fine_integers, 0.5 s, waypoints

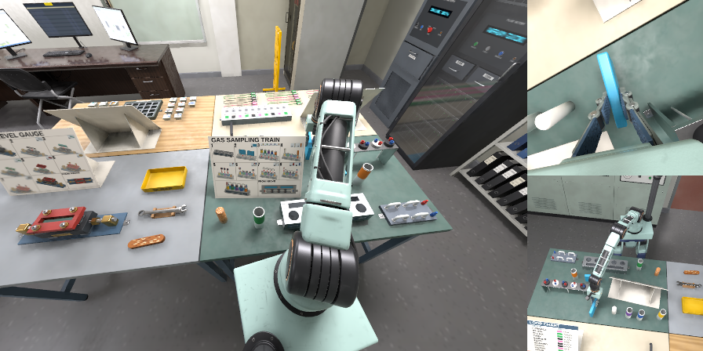R 642 -339 92, 19 -7 -98, -37 -93 0, 20. Base. Head -16 52. Camera -6 113 754, 59 -17 -79, -28 -96 0
64226,-33904,9220,30379,-5792,3106,2020,0,0,0,-2796,9062

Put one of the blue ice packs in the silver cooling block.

57609,-31825,18015,29060,-9752,2989,713,-23,30,0,-2797,9050
